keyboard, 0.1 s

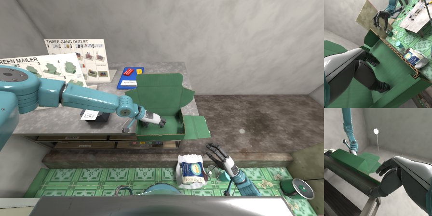R 240 560 184, -61 27 75, -18 -96 21, 55, tips 15 11 125, 21 81 125, 4 82 125. L -43 524 307, 1 98 18, -100 2 -3, 70, tips 14 -3 124, 21 -87 125, 4 -89 125. Base. Head 0 50. Camera 1392, 0 77 64, 100 0 0

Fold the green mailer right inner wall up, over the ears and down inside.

R> a1 f14 w2 x1 L> thumb 1 -1 0 index 1 -1 0
